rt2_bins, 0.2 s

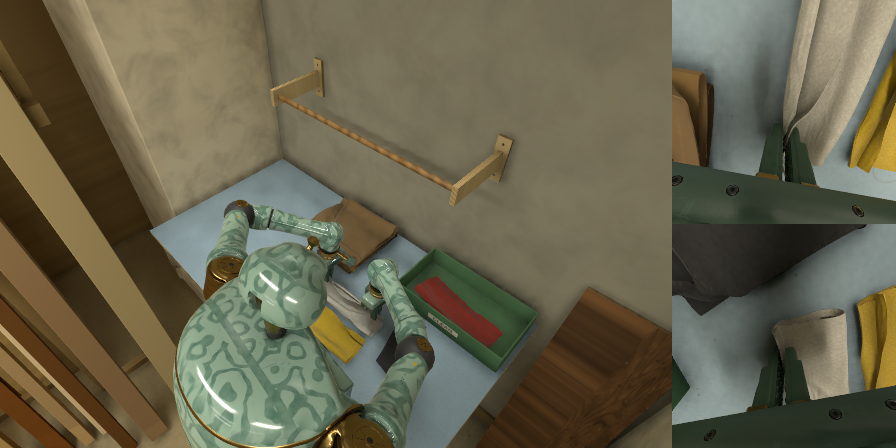R 444 117 22, -9 -1 -100, -99 -10 10, 5. L 416 338 22, -10 0 -100, -99 -11 10, 5. Base. Camera -81 -388 1158, 42 57 -70, 79 -62 -2

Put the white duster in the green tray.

0 124 126 153 129 118 126 254 123 125 153 129 119 128 239 128 128 128
